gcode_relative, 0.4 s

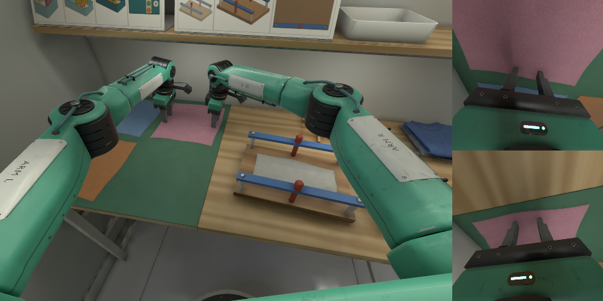R 780 -27 21, 5 13 -99, -96 29 -1, 40. L 839 176 17, 4 13 -99, -96 28 0, 40. Base. Head -6 46. Camera 137 -8 512, 69 -7 -72, -10 -99 0

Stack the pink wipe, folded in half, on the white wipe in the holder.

T1 G91 G1 X-0.6 Y0.9 Z-6.8
T2 G91 G1 X0.1 Y0.2 Z-5.6
